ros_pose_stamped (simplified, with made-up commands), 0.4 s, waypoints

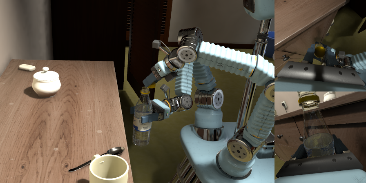R 489 94 759, 93 37 -2, 37 -93 0, 73. L 454 102 908, 40 -52 -75, -79 -61 0, 36. Camera 731 1200 1398, -18 -88 -43, -98 17 7
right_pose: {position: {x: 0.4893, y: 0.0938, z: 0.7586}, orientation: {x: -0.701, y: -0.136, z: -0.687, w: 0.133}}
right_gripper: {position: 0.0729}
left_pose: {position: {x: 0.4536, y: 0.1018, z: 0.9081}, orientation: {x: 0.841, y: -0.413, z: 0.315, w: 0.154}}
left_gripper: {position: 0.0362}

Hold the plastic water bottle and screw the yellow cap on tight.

right_pose: {position: {x: 0.4893, y: 0.0936, z: 0.7595}, orientation: {x: -0.701, y: -0.137, z: -0.687, w: 0.133}}
right_gripper: {position: 0.0674}
left_pose: {position: {x: 0.4657, y: 0.0850, z: 0.8987}, orientation: {x: 0.841, y: -0.412, z: 0.316, w: 0.154}}
left_gripper: {position: 0.0266}
